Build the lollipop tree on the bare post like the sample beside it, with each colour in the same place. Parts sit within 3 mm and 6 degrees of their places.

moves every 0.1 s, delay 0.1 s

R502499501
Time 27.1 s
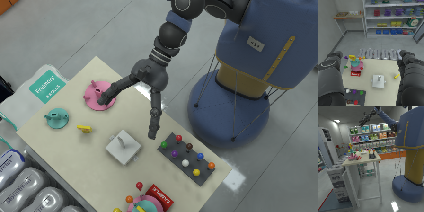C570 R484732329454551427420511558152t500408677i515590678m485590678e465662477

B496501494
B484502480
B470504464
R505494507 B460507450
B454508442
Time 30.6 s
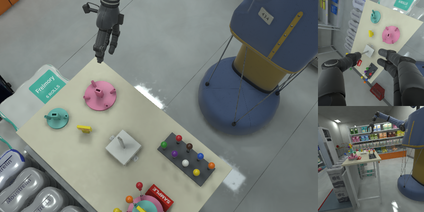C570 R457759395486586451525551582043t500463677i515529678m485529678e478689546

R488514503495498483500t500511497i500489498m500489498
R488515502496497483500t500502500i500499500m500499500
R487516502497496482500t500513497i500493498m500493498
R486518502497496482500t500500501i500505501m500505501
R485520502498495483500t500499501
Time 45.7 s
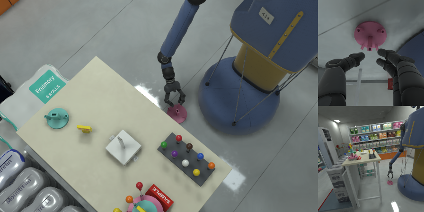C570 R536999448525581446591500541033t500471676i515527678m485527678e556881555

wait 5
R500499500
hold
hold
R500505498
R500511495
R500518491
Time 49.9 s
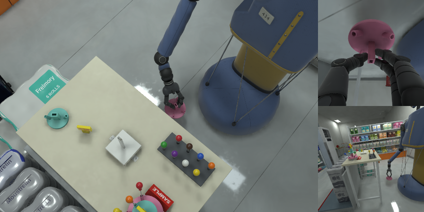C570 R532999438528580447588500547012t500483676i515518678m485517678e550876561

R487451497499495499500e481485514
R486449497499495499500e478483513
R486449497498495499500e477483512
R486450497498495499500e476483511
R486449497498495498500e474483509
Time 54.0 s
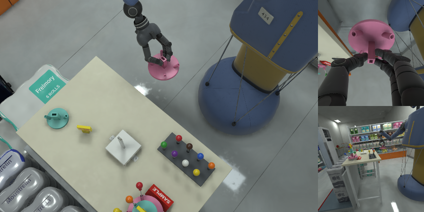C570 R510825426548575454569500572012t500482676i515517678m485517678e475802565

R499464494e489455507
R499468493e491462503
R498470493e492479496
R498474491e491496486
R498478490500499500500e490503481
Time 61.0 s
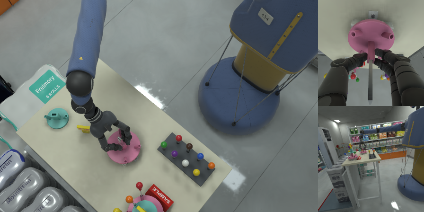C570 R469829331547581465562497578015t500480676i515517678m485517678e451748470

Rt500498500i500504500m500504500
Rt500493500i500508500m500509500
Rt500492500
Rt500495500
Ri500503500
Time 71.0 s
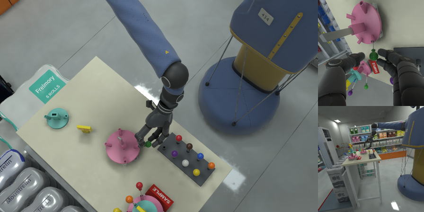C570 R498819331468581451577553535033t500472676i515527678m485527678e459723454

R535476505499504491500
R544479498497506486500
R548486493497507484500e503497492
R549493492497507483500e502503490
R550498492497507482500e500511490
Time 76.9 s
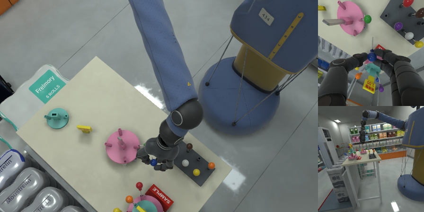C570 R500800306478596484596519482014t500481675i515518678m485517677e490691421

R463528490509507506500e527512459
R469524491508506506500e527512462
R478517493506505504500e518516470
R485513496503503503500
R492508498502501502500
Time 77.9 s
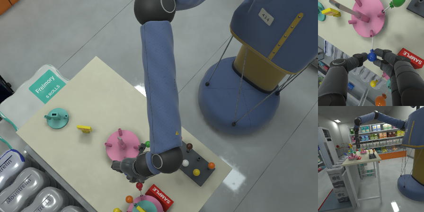C570 R477815300468595505591532473014t500481675i515518678m485517677e503699400

hold
hold
R500501502499499501500
R498504503498499502500
R498506505498499502500
R499508506
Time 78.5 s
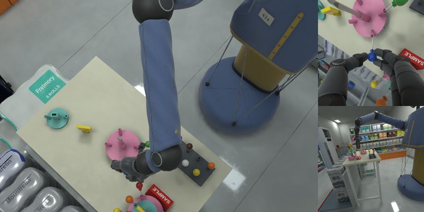C570 R476817301466594503590534474014t500481675i515518678m485517677e501699402

R499508506
R500507506
R501506506
R501505505
R501504504
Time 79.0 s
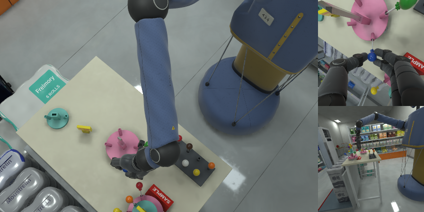C570 R475822305466594502590534474014t500481675i515518678m485517677e498701404

R501503503
R501501502
hold
hold
Rt500519492i500482493m500485494
Rt500507498i500494498m500495498
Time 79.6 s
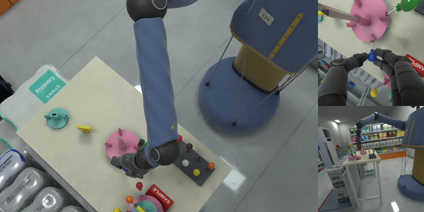C570 R475823305466594502590534474014t500481675i515518678m485517677e497701405

Rt500499500i500501500m500501500
Rt500498500i500502500m500502500
Rt500497500i500503500m500503500
Rt500497500i500504500m500504500
Rt500493500i500507500m500508500
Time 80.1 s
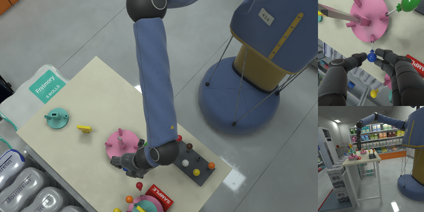C570 R475823305466594502590534474021t500477676i515521678m485520677e497701405

Rt500495500m500506500
Ri500504500
Rt500499501m500502501
R502498500
R503493500
R506487500500500501500
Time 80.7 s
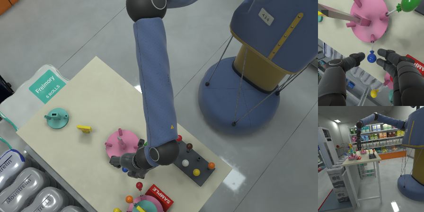C570 R475823305466594502590534474033t500472677i515527678m485527678e497701405

R515480500498502501500
R525477500496505501500e507487502
R536478500493508501500
R545482500491511502500
R547489501490513502500e506492500
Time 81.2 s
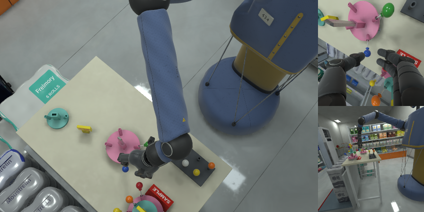C570 R485813305464593498588533465033t500472677i515527678m485527678e499694407

R547492500489514501500e516484497
R547494500489514501500e518485494
R547496501489513502500e513493492
R547500500489513501500e514497489
R547502500489513501500e526489486
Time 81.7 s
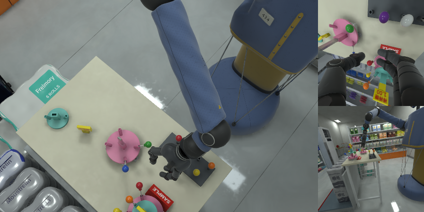C570 R513810306459590488572525435033t500472677i515527678m485527678e509686405

R547502500489513501500e529489484
R548502501489513502500e525497481
R547505501489513502500e532496479
R546507500489514501500e541491479
R543506500490513501500e537497480
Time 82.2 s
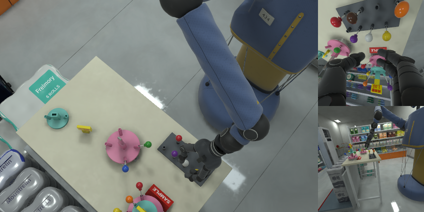C570 R536812306453586481555512417033t500472677i515527678m485527678e523681397

R539505501492511501500e528504481
R527503501494507501500
R517502500496504500500
R508501501498502500500
hold
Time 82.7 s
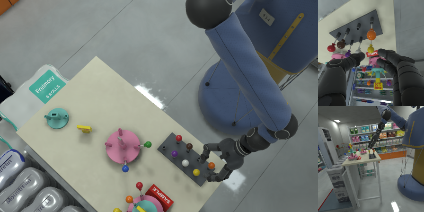C570 R553815307448582478539500408033t500472677i515527678m485527678e538681389

hold
R501499500
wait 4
R498502500
R494507500
R490512499
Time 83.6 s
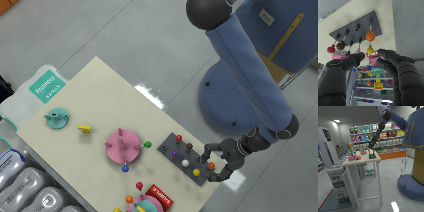C570 R552815306447582478539500408033t500472677i515527678m485527678e538681389

R488516497
R488516496
R489515497e494512495
R493511498e496509496
R496508498500500500500e497508496
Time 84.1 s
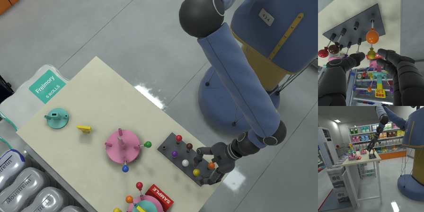C570 R545825305448582478539500408033t500472677i515527678m485527678e533688386

R498504499
hold
hold
hold
Rt500505500i500495500m500494500
hold
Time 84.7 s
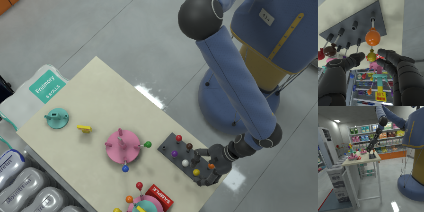C570 R544827304448582478539500408031t500473677i515526678m485526678e533688386

Rt500505500
Rt500505500i500495500m500494500
Rt500505500i500495500m500494500
Rt500505500i500495500m500494500
Rt500501500i500499500m500498500
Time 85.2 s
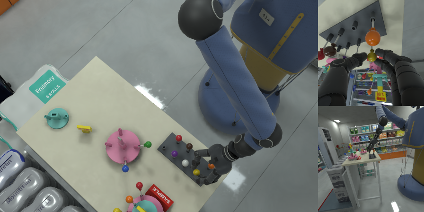C570 R544827304448582478539500408018t500479677i515520678m485519679e533688386

Rt500512495i500492497m500491496
Rt500522489i500484493m500483492
Rt500530484i500478490m500477489
R501495500t500528486
R501489500
R501480501
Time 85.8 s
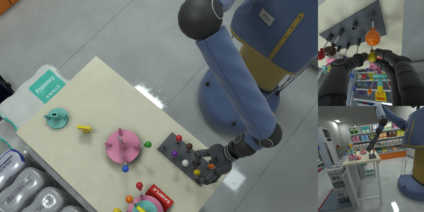C570 R544826304448582478539500408013t500482676i515519677m485517678e533688386

R500470501
R496463502500500499500e495479518
R490460504500500498500e489478524
R482460506499499497500e479480530
R475463508499498496500e471483535
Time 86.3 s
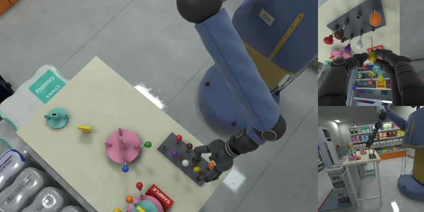C570 R542810305449583478539499408013t500482676i515518677m485517678e530678395

R468467510499498495500e464486539
R462469512499498494500e459490544
R459473513499497493500e456495547
R455476514498497492500e454500550
R452481515498497492500e453505550
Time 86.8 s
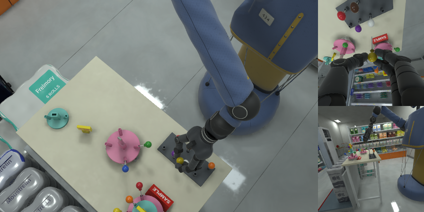C570 R523793310459587474543493410013t500482676i515519677m485517678e511670418

R449488515498496492500e454512549
R448496516498496491500e455518547
R448503516498496491500e458522544
R449507516498497492500e462525541
R450511516498497492500e465528538
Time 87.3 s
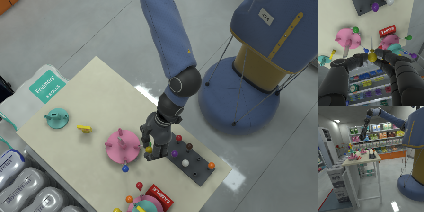C570 R492789319478592468547481414013t500482676i515519677m485517678e482679449

R451515515498496492500e468530534
R451518515498496492500e470531531
R452521515498497492500e474531527
R454523514498497493500e473539524
R455524514498497493500e472546522
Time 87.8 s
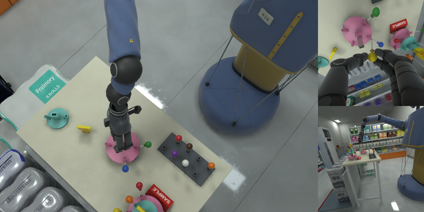C570 R467798326494593465549472417013t500482676i515519677m485517678e470691463

R454526515498497492500e477541518
R457525514498497493500e484532514
R463522512498498494500e489526507
R472518509499498496500e492520503
R482512506499499497500e495514500
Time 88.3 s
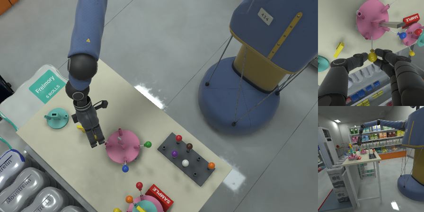C570 R443812332509592462549462421013t500482676i515518677m485517678e459709472

R491505503e497509499
hold
hold
hold
hold
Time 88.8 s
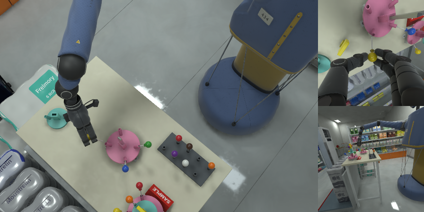C570 R437816334512591461548460422013t500482676i515518677m485517678e458713473

hold
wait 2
R504501499498501500500
R506504498497501500500
R507506499498501500500
R508506499498501500500
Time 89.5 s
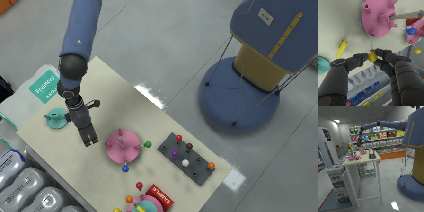C570 R439818333512590459548458423013t500482676i515518677m485517678e457715475

R508506499
R508507500t500526487i500478490
R507506499
R507506499
R506504499
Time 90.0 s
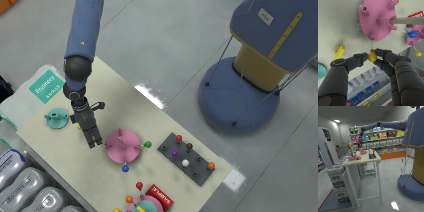C570 R442822333511590457547457423013t500482676i515518677m485517677e456717475

R505503499501500500500
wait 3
Rt500520491i500483493m500483493
Rt500507497i500494498m500494498
Rt500499500i500501500m500501500
Rt500498500i500502500m500502500
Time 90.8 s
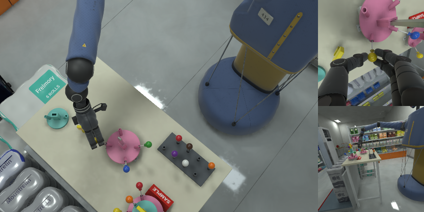C570 R443823333512590458547458422015t500480676i515519677m485518678e456718474

Rt500497500i500503500m500503500
Rt500496500i500504500m500504500
Rt500493500i500507500m500508500
Ri500505500
Rm500504500
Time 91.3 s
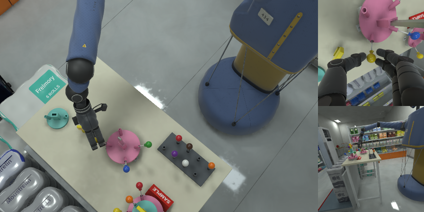C570 R443824333512590458547458422030t500473676i515526677m485525678e456718474

Rt500499501i500501501
R501497501
R501493503
R501486506
R503476511499498501500t500499500e502489511
R507468515499496502500
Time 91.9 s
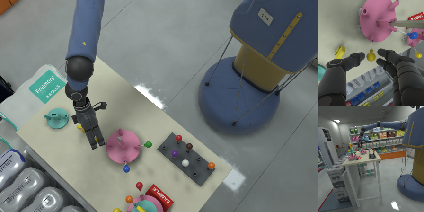C570 R443820335512590458547458423032t500472677i515527678m485527678e456715478

R518465517498492504500
R529470516498488506500
R536478512498485508500e504487517
R539487508497484508500e504489512
R541493505497483508500
